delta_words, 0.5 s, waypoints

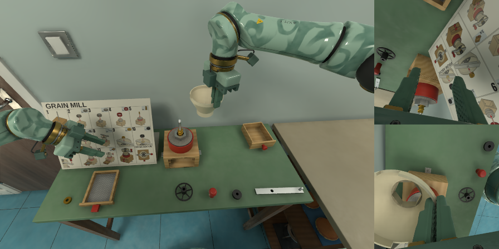R 92 309 382, 0 100 -1, 43 -1 -90, 3. L -310 453 308, 56 80 19, -32 0 95, 44. Base. Camera 1438, 0 73 68, 100 0 0

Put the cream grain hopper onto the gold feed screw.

R left 100 down 1 near 34 cw 9 close 3 L right 0 tipleft 1 B500500500
